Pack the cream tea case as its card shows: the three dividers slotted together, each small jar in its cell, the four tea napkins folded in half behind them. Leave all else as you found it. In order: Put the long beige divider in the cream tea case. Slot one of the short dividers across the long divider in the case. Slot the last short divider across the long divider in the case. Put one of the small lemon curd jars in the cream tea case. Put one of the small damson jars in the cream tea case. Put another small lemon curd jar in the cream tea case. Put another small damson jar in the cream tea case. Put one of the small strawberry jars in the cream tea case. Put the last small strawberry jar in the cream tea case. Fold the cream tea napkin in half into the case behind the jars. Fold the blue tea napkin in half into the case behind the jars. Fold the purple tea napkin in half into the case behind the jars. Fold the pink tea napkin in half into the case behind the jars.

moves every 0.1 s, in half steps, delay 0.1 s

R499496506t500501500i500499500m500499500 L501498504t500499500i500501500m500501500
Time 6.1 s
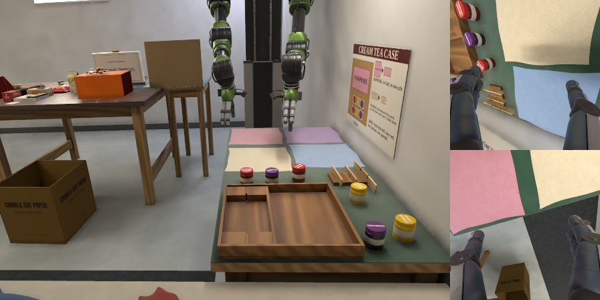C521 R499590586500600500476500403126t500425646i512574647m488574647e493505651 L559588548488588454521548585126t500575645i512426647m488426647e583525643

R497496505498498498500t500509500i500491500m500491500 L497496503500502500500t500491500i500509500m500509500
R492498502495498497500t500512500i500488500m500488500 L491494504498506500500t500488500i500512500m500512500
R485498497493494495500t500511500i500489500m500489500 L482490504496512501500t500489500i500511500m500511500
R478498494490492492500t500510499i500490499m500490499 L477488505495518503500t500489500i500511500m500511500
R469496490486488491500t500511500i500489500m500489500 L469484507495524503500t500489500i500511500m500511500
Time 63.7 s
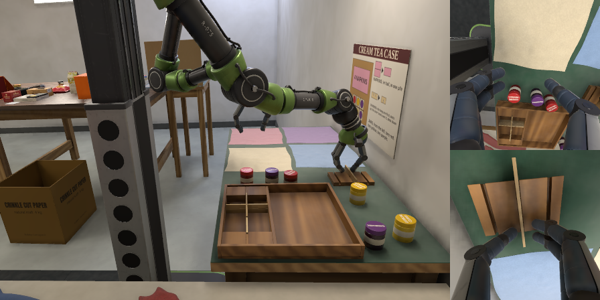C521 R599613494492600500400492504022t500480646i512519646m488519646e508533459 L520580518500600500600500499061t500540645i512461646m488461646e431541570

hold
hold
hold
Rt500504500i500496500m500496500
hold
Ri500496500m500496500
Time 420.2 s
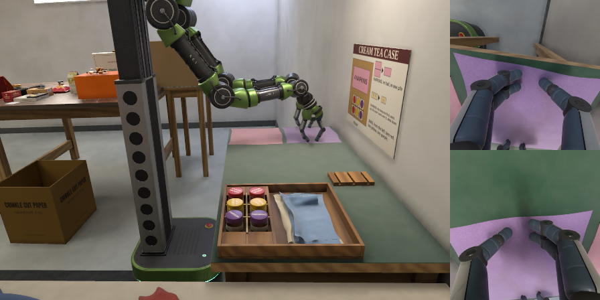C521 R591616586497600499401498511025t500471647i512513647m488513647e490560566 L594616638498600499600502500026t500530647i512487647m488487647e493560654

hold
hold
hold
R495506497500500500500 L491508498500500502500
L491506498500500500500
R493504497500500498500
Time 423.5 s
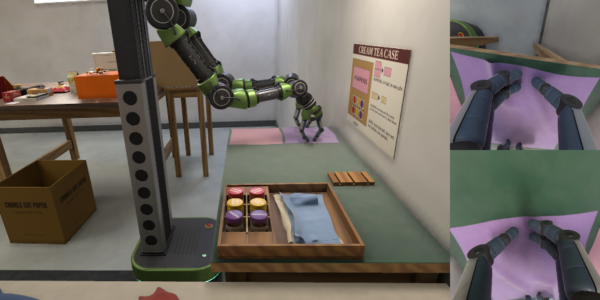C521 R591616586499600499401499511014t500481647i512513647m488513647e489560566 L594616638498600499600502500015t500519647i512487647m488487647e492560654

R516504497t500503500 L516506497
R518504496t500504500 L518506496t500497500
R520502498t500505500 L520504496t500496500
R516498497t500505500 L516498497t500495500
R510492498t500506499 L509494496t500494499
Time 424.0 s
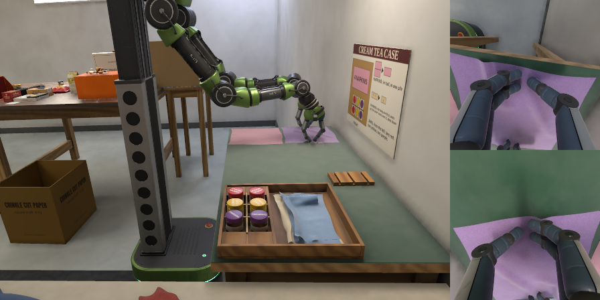C521 R593616586498600499401498511007t500489646i512513647m488514647e492558566 L597616638498600499600502500007t500511646i512486647m488487647e496558653

R500486498t500506499 L500486498t500493499
R494480499 L493480497
R489482498 L489484498t500497499
R491490498 L491490498
hold
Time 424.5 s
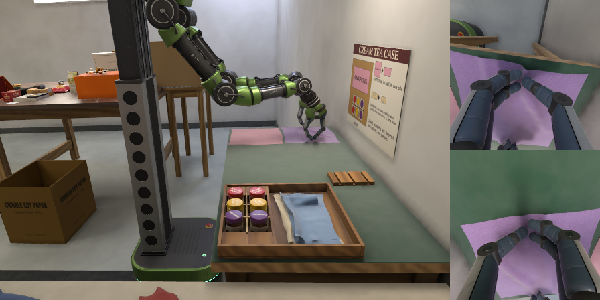C521 R594613586499600499401499511000t500497645i512513647m488513647e493558566 L598614638498600499600502500000t500503644i512487647m488487647e496558653

hold
L500502498
hold
R493500497t500485501i500504500m500504500 L494500499t500515501i500496499m500496500
R487500499t500477501i500512500m500512500 L487500499500500498500t500523501i500488499m500488500
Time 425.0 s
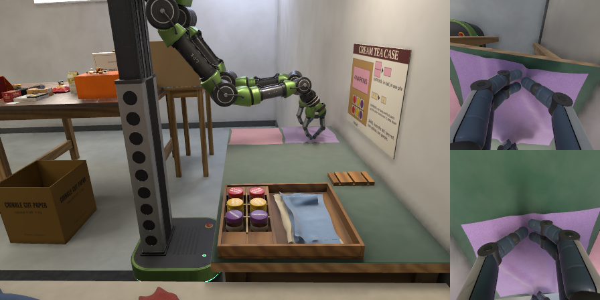C521 R594613586498600499401498511000t500497645i512513647m488513647e493558566 L598614638497600499600503500000t500503644i512487647m488487647e496558653

R482502500t500474501i500518500m500517500 L480502500t500527501i500482500m500483500
R477502499502500498500 L475502499501500496500
R477504499 L475504499
R479508498i500503500 L477508499t500503500m500496500
R484514499500500498500 L483512497i500499500
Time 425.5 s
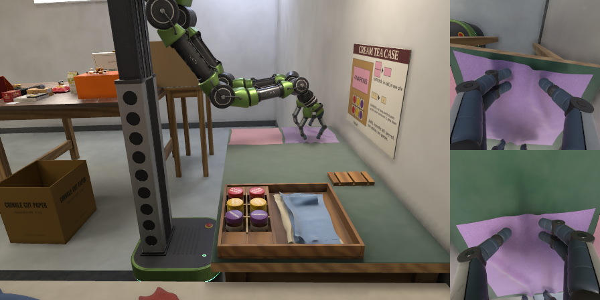C521 R591613586499600499401499511043t500469646i512530647m488529647e489560566 L595614638499600499600501500044t500531645i512470647m488471647e492560654

R489516498 L489516498
R493520497 L494518499
R495520497 L496518499
R495516497 L496516499
hold
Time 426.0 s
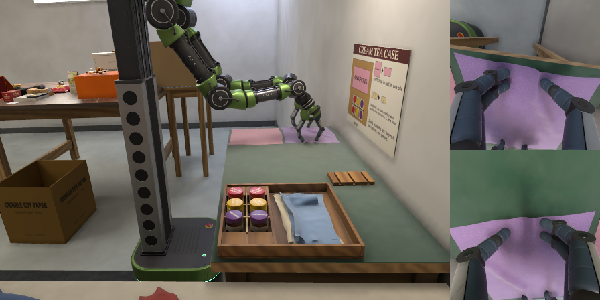C521 R589616586500600499401500511045t500469646i512531647m488531647e487561566 L593616638500600500600500500046t500532645i512469647m488469647e490561654

hold
Rt500500499m500501500
Ri500501500
hold
R498510498t500509500m500502500 Li500499500
Rt500510502
Rt500510502
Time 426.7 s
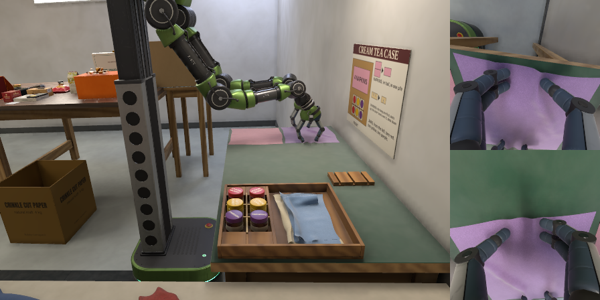C521 R589617586500600499401500511044t500469645i512530646m488530646e488561566 L593617638500600500600500500046t500532645i512469646m488469646e490561654

Rt500512500
Rt500514499 Li500499501
Rt500515498
Rt500513498
hold
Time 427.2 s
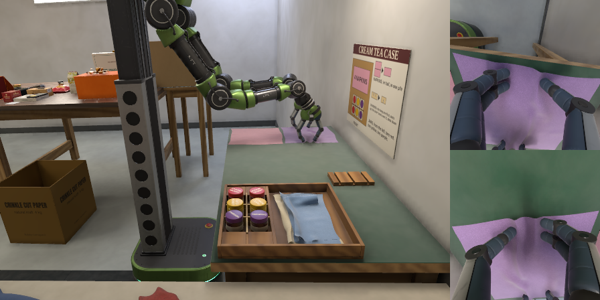C521 R590616586502600499401502511034t500481647i512531646m488532646e487561566 L593617638500600500600500500046t500532645i512469646m488469646e490561654

hold
Lt500500501
Li500500501
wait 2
Lt500501500
hold
Lt500489501
hold
Lt500488501
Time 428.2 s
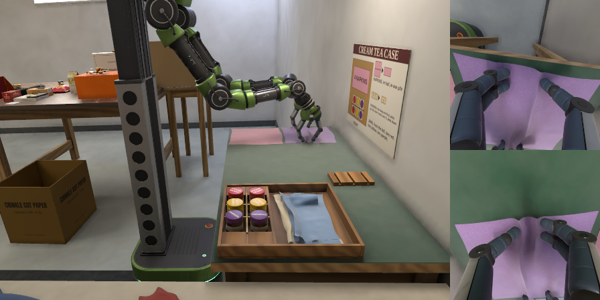C521 R590616586502600499401502511030t500484647i512531646m488532646e487561566 L593616638500600500600500500045t500531646i512469647m488469647e490561654

Lt500486499
Lt500485498
Lt500484498
hold
hold
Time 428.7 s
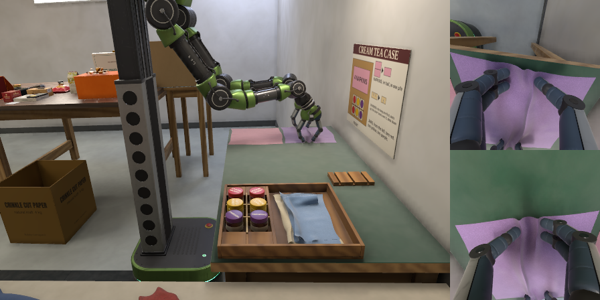C521 R590616586502600499401502511030t500485646i512531646m488532646e487561566 L594616638502600500600498500036t500522648i512469647m488469647e490562654

hold
hold
R491508496 L489510498
R491506496 L489508498
hold
hold
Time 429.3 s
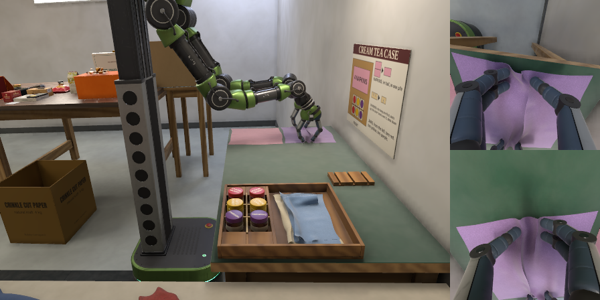C521 R590616586501600499401501511029t500486646i512531646m488532646e487561566 L593616638501600500600499500030t500516647i512469647m488469647e490562654

hold
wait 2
R495504497t500506499i500495500m500496500 L494506499i500506499m500505500
R495502497
R495500497t500505500m500496500 L494504499i500506500m500505500
Rt500504500i500495500m500496500 L496502499i500505500m500505500
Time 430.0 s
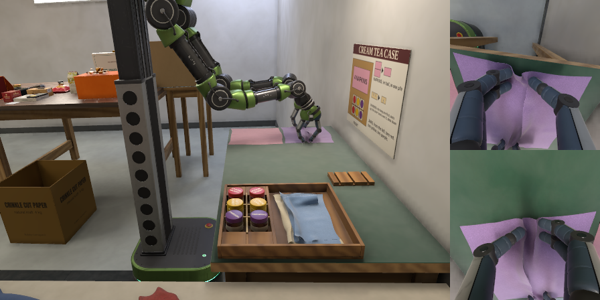C521 R589616586500600499401500511019t500492645i512528646m488529646e487561565 L593616638500600500600500500023t500514647i512473647m488473647e490562654

R498498498t500504500i500495500m500496500 Lt500498499i500505500m500505500
Rt500505500i500495500m500496500 Li500506500m500505500
Ri500495500m500496500 Li500505500m500505500
Ri500495500m500496500 Li500505500m500505500
Ri500495500m500496500 Li500506500m500505500
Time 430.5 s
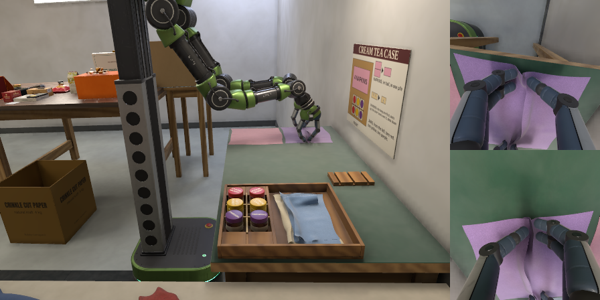C521 R589616586500600499401500511006t500498645i512521646m488523646e487561566 L592616638499600500600501500013t500511645i512481647m488480647e490562654

Ri500495500m500496500 Li500506500m500505500
Ri500495500m500496500 Li500506500m500505500
Ri500495500m500496500 Li500506500m500505500
Ri500495500m500496500 Li500506500m500505500
Ri500495500m500496500 Li500506500m500505500
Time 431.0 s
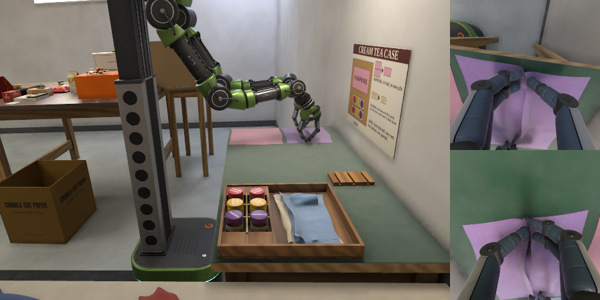C521 R589616586500600499401500511001t500498645i512515647m488518646e487561566 L592616638499600500600501500007t500511645i512488647m488487647e490562654

Ri500495500m500496500 Li500506499m500505500
Ri500494500m500496500 Li500507499m500505500
Ri500494500m500495500 Li500506499m500505500
Ri500493499m500495500 Li500506500m500505500
Ri500492499m500494500 Lm500506500
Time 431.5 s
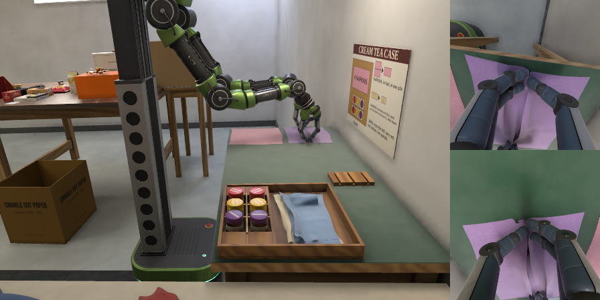C521 R589616586500600499401500511000t500496646i512511648m488514647e487561566 L592616638499600500600501500000t500512646i512495647m488493647e490562654

Ri500492498m500494499 Lm500506500
Ri500497498m500493499 Lt500494498i500506497m500504498
Rm500492499 Lt500485493i500512493m500510494
Lt500477488i500518490m500515491
Ri500497499m500492499 Lt500477488m500516491
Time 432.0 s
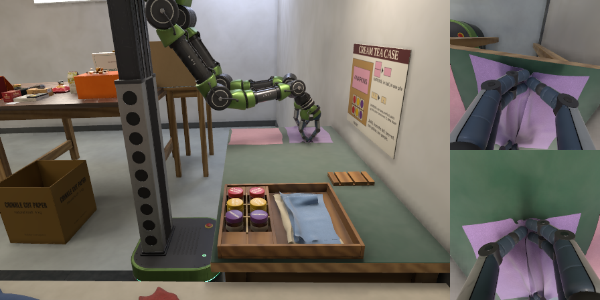C521 R589616586500600499401500511000t500495647i512510648m488510648e487561566 L592616638499600500600501500000t500511645i512499646m488498646e490562654

Rt500506497i500495498m500494497 Li500517491
Rt500514493i500488495m500488494
Rt500522488i500482492m500482491
Rt500525485i500480490m500480490
hold
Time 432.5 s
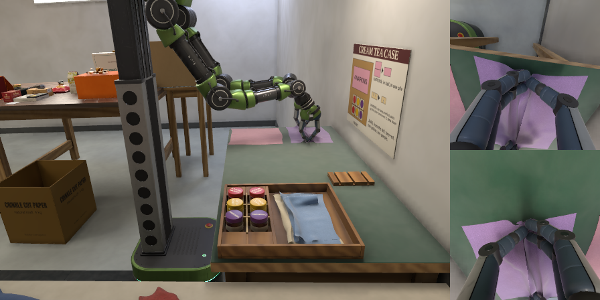C521 R589616586500600499401500511000t500496646i512508647m488508647e487561566 L592616638499600500600501500000t500510645i512499646m488498646e490562654

Ri500481491
Rt500523486
hold
R497500497 L498498498
R497496497 L498496498
R498492498 L498492498
R498488498 L497488497
R498484498 L497484497
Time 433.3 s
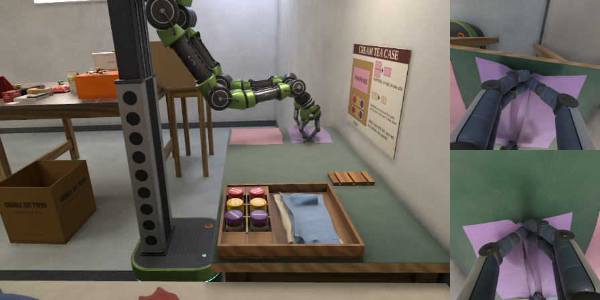C521 R589615586500600499401500511000t500496646i512508647m488508647e487561565 L592615638499600500600501500000t500510645i512499646m488498646e490562654

R498482498 L497482497
R498480498 L498478498
R500478498 L498478498
R500476498 L500476498
R497478497 L500478498
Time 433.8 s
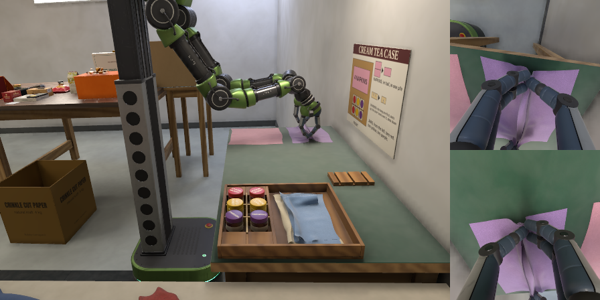C521 R589611586500600499401500511000t500496646i512508647m488508647e487561566 L592612638499600500600501500000t500510645i512499646m488498646e490562654

R497484497 L500482498
hold
hold
hold
hold
hold
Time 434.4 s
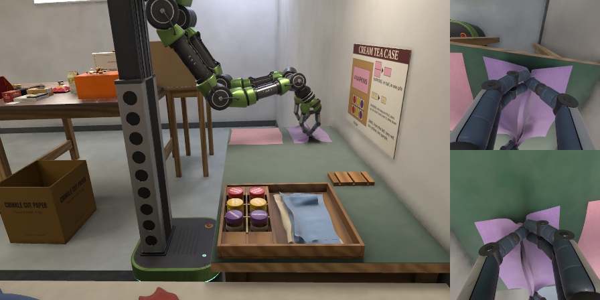C521 R589609586500600499401500511000t500496646i512508647m488508647e487561566 L592609638499600500600501500000t500510645i512499646m488498646e491561654

hold
L497500497
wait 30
R498492498 L498492498
R498484498 L498482498500498500500
R500472498500502500500 L500472498500496500500
R500464498 L500464498500494500500
R500460498500504500500 L502460498
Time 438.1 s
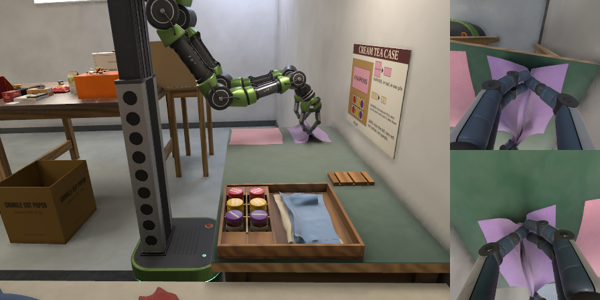C521 R589605586500600499401500512000t500496646i512508647m488508647e488561566 L593605638499600499600501502000t500510645i512499646m488498646e491561654

R500458498 L502458498500494500500
R500456498 L502458498
R500454498 L500456498500496500500
R500450498 L502450498
R502444498 L502444498
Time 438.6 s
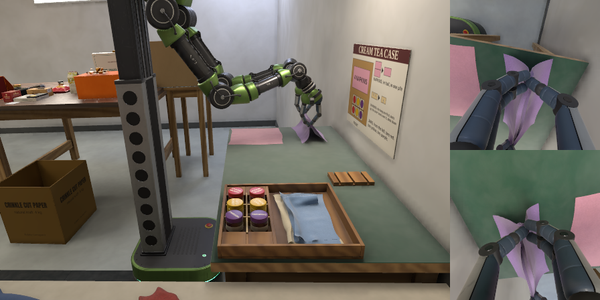C521 R590597586500600499401500513000t500496646i512508647m488508647e489560566 L593597638500600499600500505000t500510645i512499646m488498646e492560653

R502442498 L503440497
R502440498 L502438498
R502440498 L502438498
R502438498 L502438498
R502442498 L503440497
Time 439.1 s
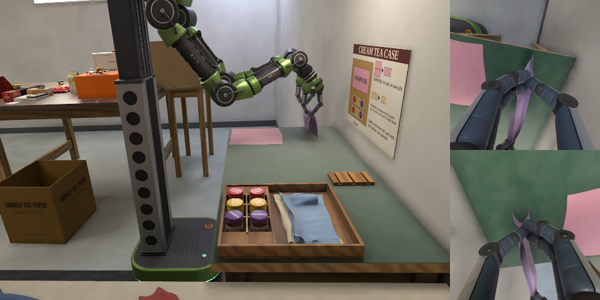C521 R590585587500600499401500513000t500496646i512508647m488508647e492558567 L594585638500600499600500505000t500510645i512500646m488498646e496558653

R502446498 L503444497
R502454498 L502454498
R499466496 L500466498
L500480498
R499490496
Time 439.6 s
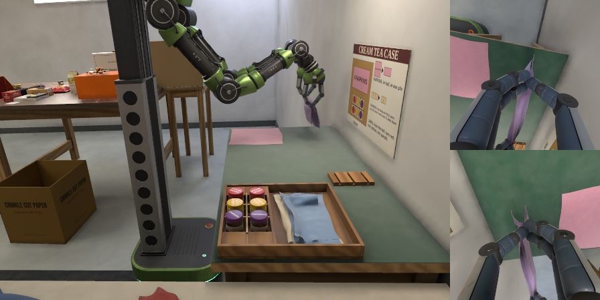C521 R591576587500600499401500513000t500496646i512508647m488508647e496555568 L595576638500600499600500505000t500510645i512500646m488498646e499555652

hold
hold
L498500498
hold
hold
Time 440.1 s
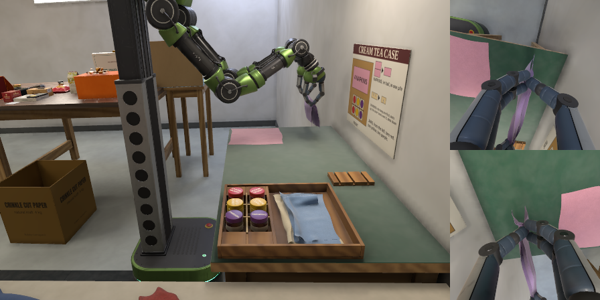C521 R591575586500600499401500513000t500496646i512508647m488508647e496555568 L595575638500600499600501505000t500510645i512500646m488498646e500555652

hold
hold
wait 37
B500498500
B500492500
B500485500
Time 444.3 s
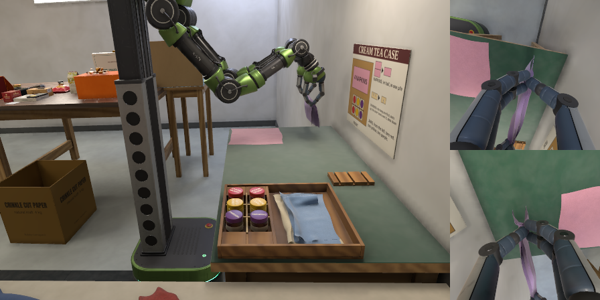C521 R591575586500600499401500513000t500496646i512508647m488508647e496555567 L595575638500600499600501505000t500510645i512500646m488498646e500555652

R496502493502502500500 B500478499
B500471499
B500464499
R497500497 B500458499
B500453498
